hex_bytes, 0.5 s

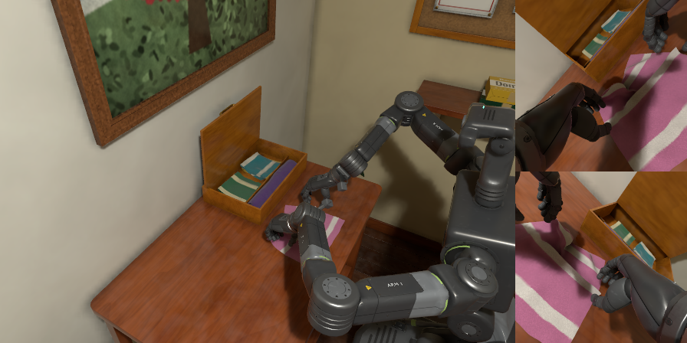R 208 938 994, -1 100 -4, -95 0 31, 32, tips 15 23 124, 21 71 125, 4 71 125, -12 70 122, -28 73 109. L 92 937 829, 3 100 2, 64 0 -77, 32, tips 15 -23 124, 21 -70 125, 4 -71 125, -12 -71 121, -28 -73 109. Camera 982, 0 62 78, 100 0 0

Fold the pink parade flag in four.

7E881688E802800855D7680184A7F38007D07FA8007CD7FA8007DF8007FF7E08008077D78AF7FB8027BEAA0800800800800800800800800800800800800800800800
